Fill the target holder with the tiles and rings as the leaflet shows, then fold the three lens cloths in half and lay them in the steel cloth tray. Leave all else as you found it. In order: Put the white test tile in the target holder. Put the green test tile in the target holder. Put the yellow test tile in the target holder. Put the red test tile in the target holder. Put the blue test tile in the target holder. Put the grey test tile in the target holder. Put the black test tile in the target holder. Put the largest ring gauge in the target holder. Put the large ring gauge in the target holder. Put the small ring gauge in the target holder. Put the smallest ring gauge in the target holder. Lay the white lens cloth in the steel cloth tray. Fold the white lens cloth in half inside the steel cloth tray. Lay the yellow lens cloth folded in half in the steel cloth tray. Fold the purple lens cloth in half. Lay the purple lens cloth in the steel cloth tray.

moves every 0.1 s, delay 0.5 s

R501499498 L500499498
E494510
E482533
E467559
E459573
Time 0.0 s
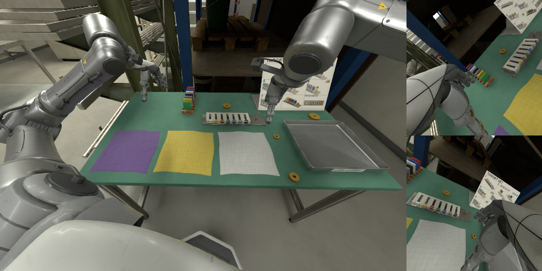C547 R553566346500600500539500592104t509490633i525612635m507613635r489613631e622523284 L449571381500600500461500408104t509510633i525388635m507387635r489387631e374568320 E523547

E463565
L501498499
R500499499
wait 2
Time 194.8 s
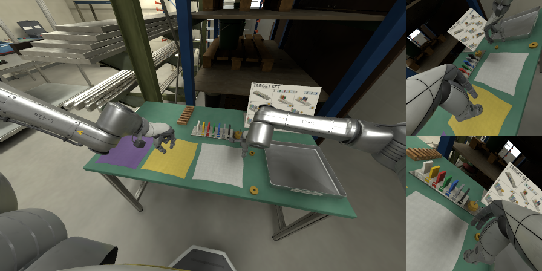C544 R548628360501600502523498597056t513514634i526586635m507586635r489543571e621559303 L461607344500600500430500428007t516466634i517432635m507453580r489457571e373507304 E510544

hold
hold
hold
R501499495t500501500i500499500m500499500
R503500490500501500500t500504500
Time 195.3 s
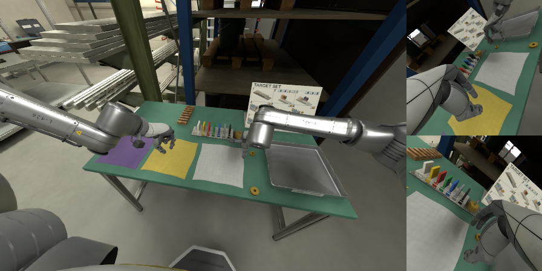C544 R548628359501600502523498597056t513514634i526586635m507586635r489543571e621559301 L461607343501600500430500428007t516466634i517432635m507453580r489457571e373507303 E510544

R505502483500503500500t501508499i499496500m500496499r500500498
R507503476500504500500t500501500i500500501m499500500r500500501
R509504470500504500500i500501500m500501500r500500501
R510505466500505500500
R510506465499506500500
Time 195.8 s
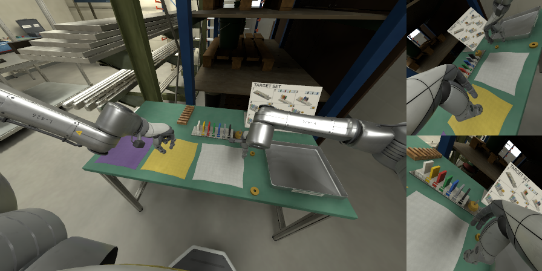C544 R548628358501600502523498597055t513515634i526586635m507586635r489543571e622559300 L462607343501600499430500428007t516466634i517432635m507453580r489457571e373507302 E510544

R509506465499505501500t500499500
R509506465499505500500
R510506465499505500500
R510507465499505500500
R509510467499505500500
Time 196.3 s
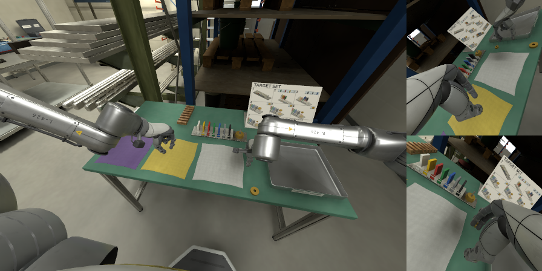C544 R553630344501600502531498595053t513517634i526586635m507586635r489543571e627561295 L462607343501600499430500428007t516466634i517432635m507453580r489457571e373507302 E510544

R506516474499504500500
R504521484500503500500
R502522492
R501519497
R500513499
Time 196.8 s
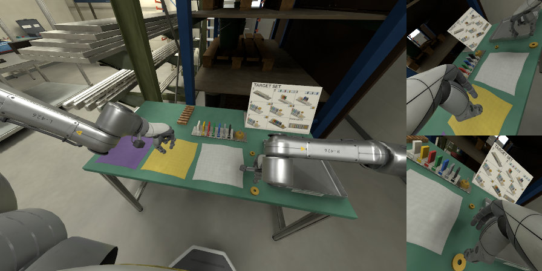C544 R558634325500600501540499592053t513516634i526586635m507586635r489543572e632565289 L462607343501600499430500428007t516466634i517432635m507453580r489457571e373507302 E510544

R500507499
hold
hold
hold
R500501500500503500500t500502500i500497500m500497500
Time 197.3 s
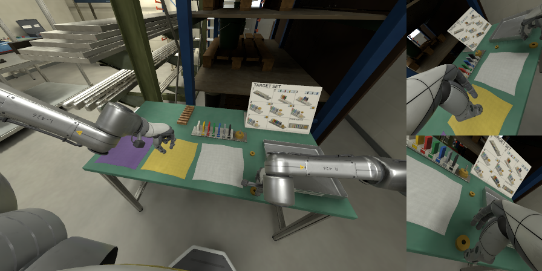C544 R559645320500600501543499590053t513516634i526586635m507586635r489543572e632572287 L462607343501600499430500428007t516466634i517432635m507453580r489457571e373507303 E510544

R500502500500506500500t500505499i500498500m500498500r500500499
R500504499500510499500t500502500i500499500m500499500r500500499
R499505499500513499500t500502500i500499500m500499500
R499507499500513500500t500499500r500500501e487511509
R499509499500512500500r500500501e487504512
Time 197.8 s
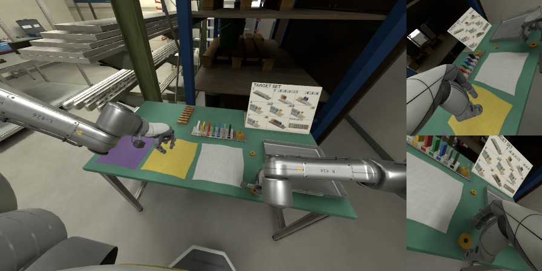C544 R559646320500600501543499590053t513516634i526586635m507586635r489543572e631573287 L462607343501600499430500428007t516466634i517432635m507453580r489457571e373507303 E510544

R500509499500508500500e490499511
R500508499e494498507
R500506499e496497505
R500504499e496494506
Re498495504
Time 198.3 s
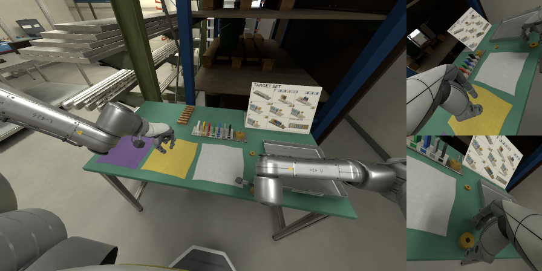C544 R559649320500600501561499580048t513519634i526583635m507583635r489543571e626578291 L462607343501600499430500428007t516466634i517432635m507453580r489457571e374507303 E510544

hold
hold
hold
R501500499
R501501499
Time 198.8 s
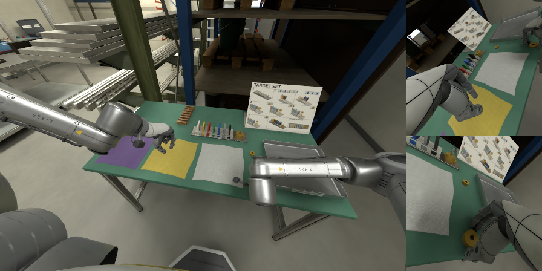C544 R559653320501600501564499577048t513518634i526583635m507583635r489544572e624576294 L462607343501600499430500428007t516466634i517432635m507453580r489457571e373507303 E510544

hold
R500501499
R500501499
hold
hold
Rt500503500i500497500m500497500
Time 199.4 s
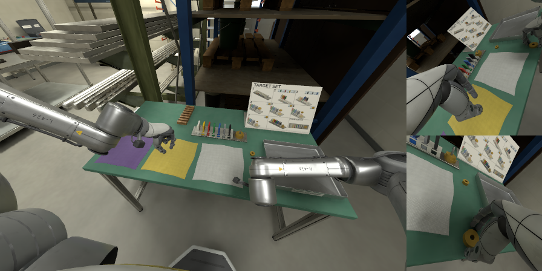C544 R559653320501600501564499577048t513518634i526583635m507583635r489543572e624576294 L462607343501600499430500428007t516466634i517432635m507453580r489457571e374507303 E510544

Rt501504500i500495500m500496500
R500500499m500496500
Rt501504500i500495500m500496500
Rt501504500i500495500m500496500
Rt501504500m500496500
Rt501505500i500495500m500496500
Ri500495500m500496500
Rt501506500i500501500m500496500
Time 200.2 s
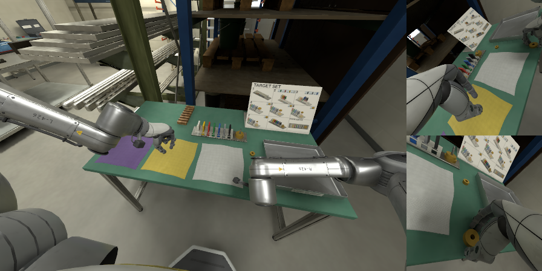C544 R559654320500600500564500577043t514520634i526578635m507579635r489544572e624576295 L462607343501600499430500428007t516466634i517432635m507453580r489457571e374507303 E510544

Rt501506500i500502500m500496500
R501500499t501506500m500501500
Rt501507500m500501500
R501500500t501508499i499496500m500497499r500500499
Rt501515497i499493499m500492498r500500497
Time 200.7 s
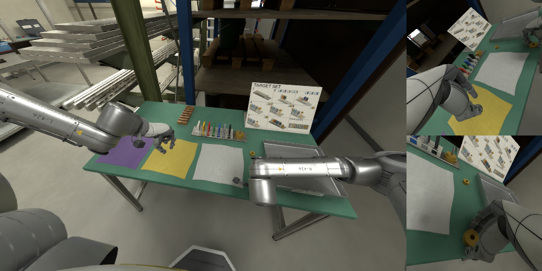C544 R559653320500600500564500577035t514521634i526572635m507573635r489544572e624576294 L462607343501600499430500428007t516466634i517432635m507453580r489457571e374507303 E510544

Rt502521495i499491498m499490497
Rt502520495r500500497
Rt502521495i499491498m499489497r500500497
Rt502521495r500500497
Rt502521495r500500497
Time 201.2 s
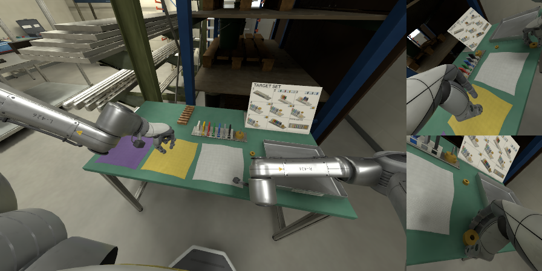C544 R559653320500600500564500577033t514524635i525573636m507573635r489544571e624576294 L462607343501600499430500428007t516466634i517432635m507453580r489457571e374507303 E510544

Rt501521494r500501497
Rt501521494r500501497
Rt501521495r500501497
Rt501521495i499491497r500501497
R500499499t501521495
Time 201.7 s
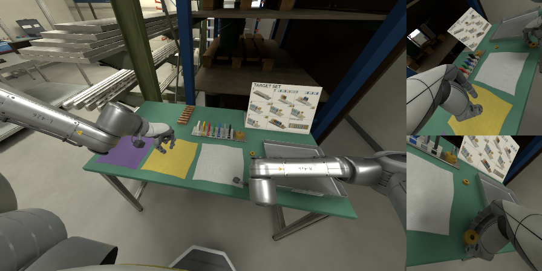C544 R559653320500600500564499577030t514525634i525571636m506571636r489544566e624576294 L462607343501600499430500428007t516466634i517432635m507453580r489457571e374507303 E510544

R500498499t501521495r500501499e498493505
R500495501t501521495m500489496r500501499e497489507
R501492503t501521495e498487506
R502492506t501520495e498487505
R502494510t501520495
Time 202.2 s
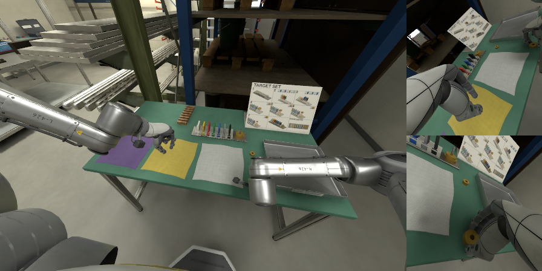C544 R559653320501600501564499577030t514525634i525571635m506571636r489545561e624576295 L462607343501600499430500428007t516466634i517432635m507453580r489457571e374507303 E510544

R501496514500499500500t501521495
R502497517500498500500t501521495
R502498518500498500500t501520495
R502498518500498500500t500520495
R502498518500498500500t500520495
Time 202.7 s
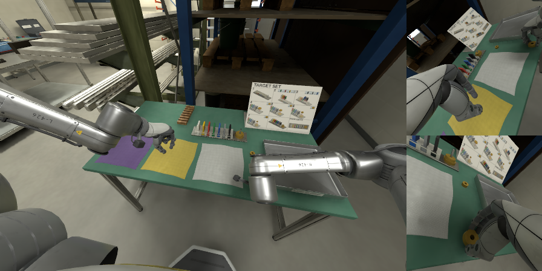C544 R559651322501600501564499577030t514525634i526571635m506571636r489546560e623570297 L462607343501600499430500428007t516466634i517432635m507453580r489457571e374507302 E510544

R502498518501498500500t500520495
R502498518501498500500t500520495
R502498518t500520495
R502498517500498500500t500520495
R502498517t500520495m500489495
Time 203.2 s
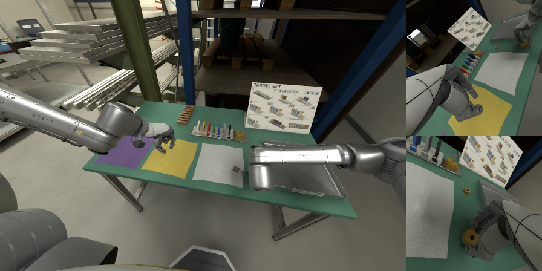C544 R560650332501600500562500579030t514525634i526571635m506571636r489546560e623567298 L462607343501600499430500428007t516466634i517432635m507453580r489457571e373507302 E510544

R502497517501498500500t500520495
R502497516t500520495
R502498514501498500500t500520495
R501498511t500520495
R501498507t500520495
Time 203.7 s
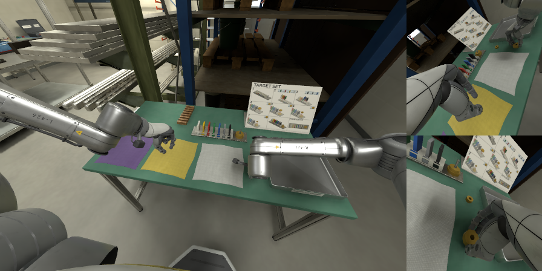C544 R561650342501600500559499581030t514525634i526571635m506571636r489546560e622565300 L462607343501600499430500428007t516466634i517432635m507453580r489457571e373507302 E510544

R501499504t500520495
Rt500520495
R500499500t500520495
Rt500520495
Rt500520495
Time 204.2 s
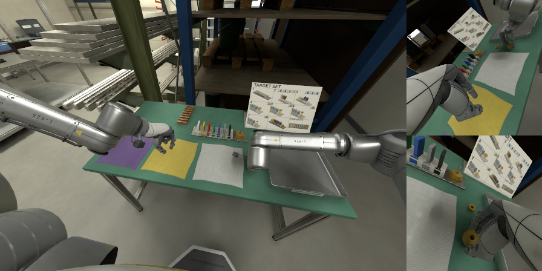C544 R561649350501600501557499582030t514525634i526571635m507571635r489546560e621563301 L462607343501600499430500428007t516466634i517432635m507453580r489457571e373507302 E510544

Rt500520495
R501499499t500520495
R501498501t500520495
R500497504500499500500t500520495
R500496507t500520495
R500495510500499501500t499520495
R499493513t499520495
R499492516500499500500t499520495
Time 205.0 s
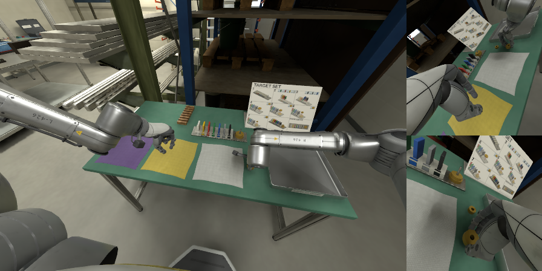C544 R562649351501600501557499582030t514525634i526571635m507571635r489546560e621563301 L462607343501600499430500428007t516466634i517432635m507453580r489457571e373507302 E510544

R499492518t499520495
R499492518501498500500t499520495
R499492518t499520495
R499491519500498501500t499520495
R499491519t499520495
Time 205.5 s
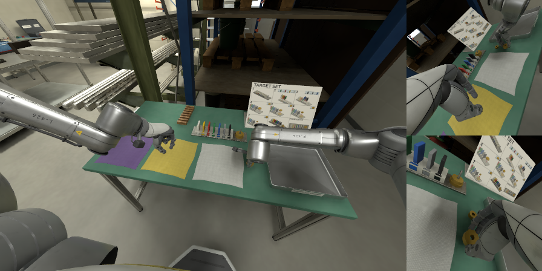C544 R561647357501600500556499583030t514525634i526571635m507571635r489546560e619561302 L462607343501600499430500428007t516466634i517432635m507453580r489457571e373507302 E510544

R500491519501499500500t499520495
R500491519501499500500t499520495
R499491519500498500500t499520495
R499492519t499520495
R499492519501499500500t499520495
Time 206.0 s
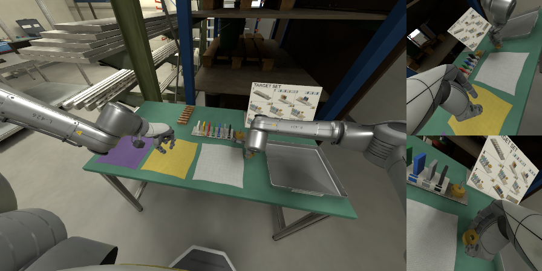C544 R560643368500600500553500585030t514525634i526571635m507571635r489546560e616559305 L462607343501600499430500428007t516466634i517432635m507453580r489457571e373507302 E510544

R499491518501499501500t499520495i499492498
R499491518501498501500t499520495
R499491519501498500500t499520495
R499491519t499520495
R500492519500499500500t499520495
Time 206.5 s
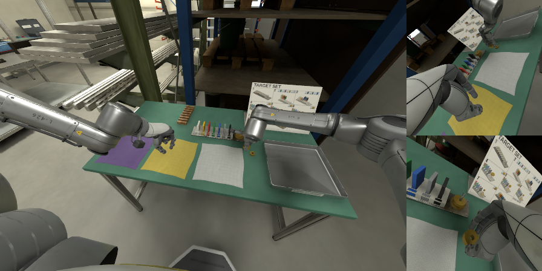C544 R560639378501600500551500586030t514525634i526571635m507571635r489546560e613557308 L462607343501600499430500428007t516466634i517432635m507453580r489457571e373507302 E510544

R500494519501498500500t499520495
R500494519501498500500t499520495
R499495520501498500500t499520495
R499495520501498499500t499520495
R500496520501498499500t499520495
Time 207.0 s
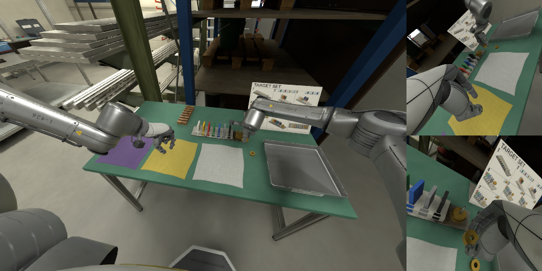C544 R559635389500600500549500587030t514525634i526571635m507571635r489546560e608556311 L462607343501600499430500428007t516466634i517432635m507453580r489457571e373507302 E510544

R499497520t499520495
R500499518501499499500t499520495
R500499517501498499500t499520495
R500500514t499520495
R500502509501499500500t499520495
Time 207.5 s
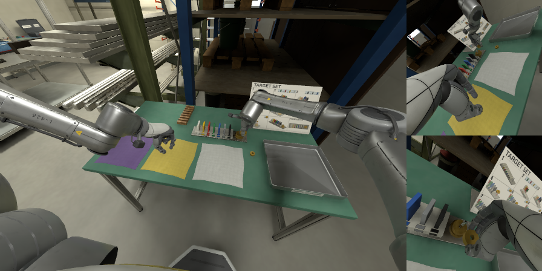C544 R559633401501600501545499589030t514525634i526571635m507571635r489546560e601556315 L462607343501600499430500428007t516466634i517432635m507453580r489457571e373507302 E510544

R500504504t499520495
R501504500t499520495
Rt499520495m500488495
R501500498t499520495
Rt498520495
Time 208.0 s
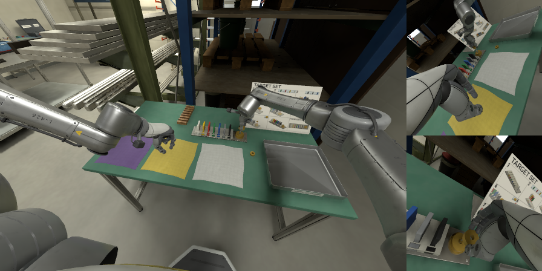C544 R558633410502600501543498590030t514525634i526571635m507571635r489546560e595558317 L462607343501600499430500428007t516466634i517432635m507453580r489457571e373507302 E510544

Rt498520495
Rt499520495
R501499499t499520495
R501501499500500499500t499520495
R501502498t499520495
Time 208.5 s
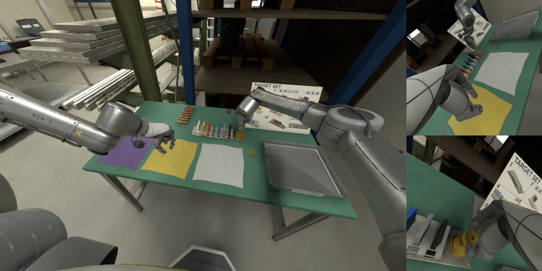C544 R558635411502600501543498590030t514525634i526571635m508571635r489546560e594559318 L462607343501600499430500428007t516466634i517432635m507453580r489457571e373507302 E510544

R501502498t499520495
R501502498t499520495
R500502499t499520495
R500502499t499520495
R500502498t499520495
R501502498t499520495
R501501499t499520495
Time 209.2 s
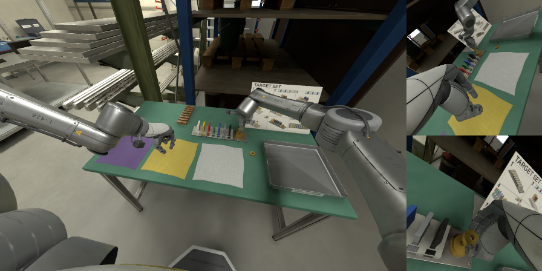C544 R558637411503600501543498590030t514525634i526571635m508571635r489546560e594560318 L462607343501600499430500428007t516466634i517432635m507453580r489457571e373507302 E510544

R501502499t499520495
R500503498t499520495
R501504498t499520495
R501504499t499520495
R501505499t499520495
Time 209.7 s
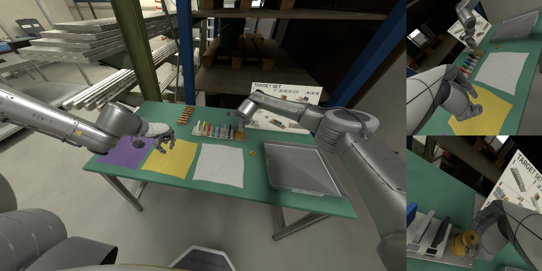C544 R558638411503600501543498590030t514525634i526571635m508571635r489546560e593561318 L462607343501600499430500428007t516466634i517432635m507453580r489457571e373507302 E510544

R501505498t499520495
R501504498t499520495
R500504499t499520495
R500505499t499520495
R501505498t499520495
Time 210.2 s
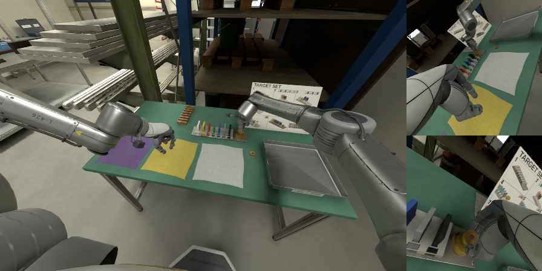C544 R558641411503600501542498590030t514525634i526571635m508571635r489546560e592562318 L462607343501600499430500428007t516466634i517432635m507453580r489457571e373507302 E510544

R501504498t499520495
R500502499t499520495
R500500499t499520495
Rt499520495
R501501499t499520495
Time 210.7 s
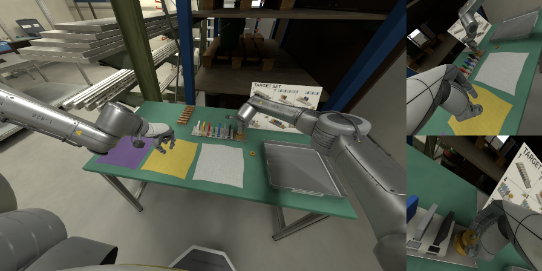C544 R558644411503600501543498590030t514525634i526571635m508571635r489546560e591564318 L462607343501600499430500428007t516466634i517432635m507453580r489457571e373507302 E510544

Rt499520495
R501499499t499520495
Rt499520495
Rt499520495
R500499498t499520495
Rt499520495
Rt499520495
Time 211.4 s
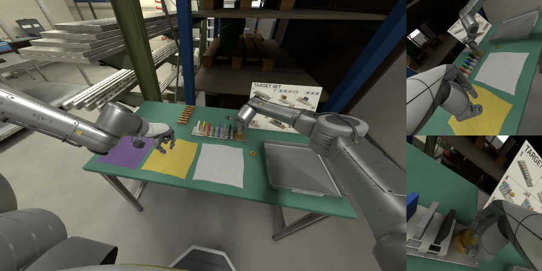C544 R558646412503600501543498590030t514525634i526571635m508571635r489546560e591565318 L462607343501600499430500428007t516466634i517432635m507453580r489457571e374507302 E510544

Rt499519495
Rt500509498i499496499m499495498
Rt500499500i500501500m500499500
Rm500501500
Ri500501500
Rt500500499i500501500m500501500
Rt500499500i500502500m500502500
Rt499495500i500506500m500506500r500499501
Rt499493500i500509500m500510500r500498505
Rt499496500r500497507
Rt500500499r500498507
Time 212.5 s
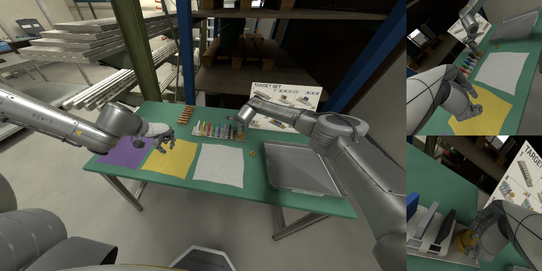C544 R558645411503600501543498590034t514522634i526573635m508572635r489546560e591565318 L462607343501600499430500428007t516466634i517432635m507453580r489457571e373507302 E510544

Rt500502500m499501500r500499506
Rr500500504
hold
Rt500501500
Rr500500501
hold
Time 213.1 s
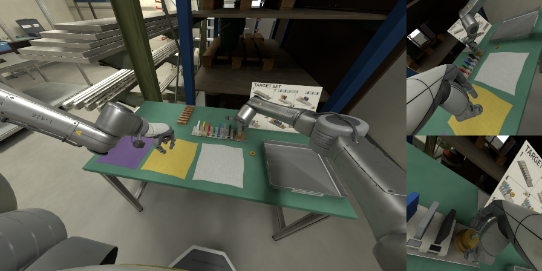C544 R558646411503600501543498590049t513518634i526582635m508583635r489543568e591565318 L462607343501600499430500428007t516466634i517432635m507453580r489457571e373507302 E510544

hold
R501497498
R501493498
R501485499
R500477499
R502473494
R504472488
R507480480
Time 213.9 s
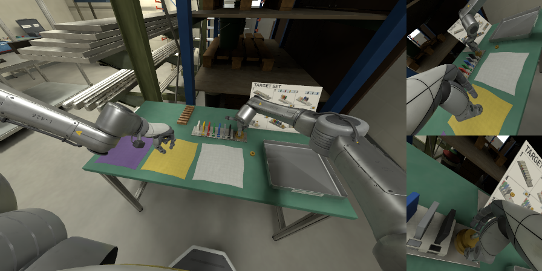C544 R558645411503600501543498590047t513519634i526582635m507583635r489543571e592564318 L462607343501600499430500428007t516466634i517432635m507453580r489457571e374507302 E510544

R511493471
R513502465
R513505464499500501500
R513505464
R513504464499500501500
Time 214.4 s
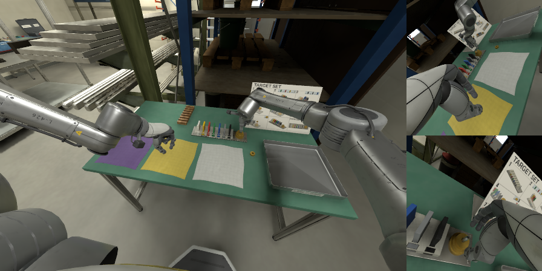C544 R559633408503600502542497590047t513519634i526582635m507583635r489543571e599556316 L462607343501600499430500428007t516466634i517432635m507453580r489457571e374507302 E510544

R512505463499500501500
R512506464499500501500
R511511468
R509517475
R506520485
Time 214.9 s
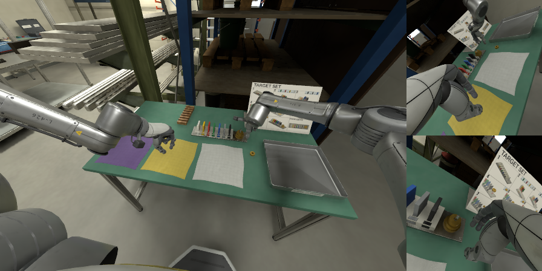C544 R565634393503600502542497590047t513519634i526582635m507583635r489543571e611554309 L461607343501600499430500428007t516466634i517432635m507453580r489457571e373507302 E510544

R502520493499500501500
R500516498
R500510499
R500504499
hold
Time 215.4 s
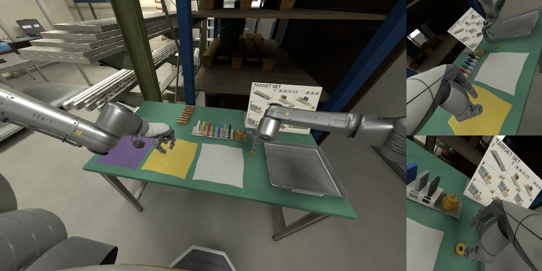C544 R571640375501600502543498590047t513519634i526582635m507583635r489543571e622555301 L461607343501600499430500428007t516466634i517432635m507453580r489457571e373507302 E510544

hold
R501502499t500502500i500498500m500498500
R500505499t500501500i499500500m500499500
R500509499t500506500i499497500m500497500r500500499
R500510499t500501500i500499500r500501500
